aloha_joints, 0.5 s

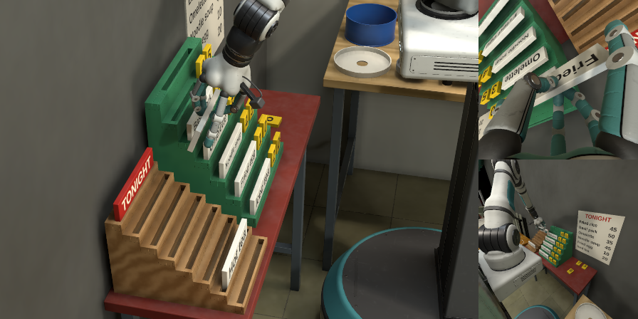R joints -44 34 98 -35 38 76, 566 370 305, 42 -9 -90, 90 -8 42, 11, tips 0 -13 147, 94 -30 143, 8 11 146, -8 11 146, -94 -30 143. Torso joints 780. Base. Camera 287 1773 1191, 12 -81 -58, -99 -14 -1
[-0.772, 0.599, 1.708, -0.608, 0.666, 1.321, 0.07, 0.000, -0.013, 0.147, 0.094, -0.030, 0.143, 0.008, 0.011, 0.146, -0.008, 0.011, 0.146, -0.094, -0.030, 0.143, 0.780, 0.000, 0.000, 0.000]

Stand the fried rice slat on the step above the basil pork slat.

[-0.612, 0.518, 1.777, -0.665, 0.616, 1.205, 0.00, 0.000, -0.008, 0.143, 0.093, -0.030, 0.143, 0.008, 0.007, 0.144, -0.007, 0.007, 0.145, -0.093, -0.030, 0.143, 0.779, 0.000, 0.000, 0.000]
